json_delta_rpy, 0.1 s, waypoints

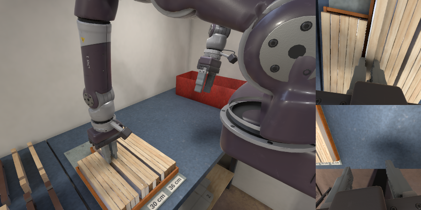R 336 -113 222, 2 30 -95, 0 -95 -30, 63. L 433 277 67, 1 0 -100, 0 -100 0, 13. Base. Camera 31 448 456, 64 -63 -44, -71 -71 -2

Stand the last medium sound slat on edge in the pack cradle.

{"right": {"position": {"x": 0.0, "y": 0.1, "z": -0.4}}, "left": {"position": {"x": 0.4, "y": 0.1, "z": -1.3}, "rotation": {"roll": 0.0, "pitch": -0.1, "yaw": -0.5}, "grip": 0.00}, "base": {"forward": 0.4, "left": 0.1, "turn_left": 0.0}}
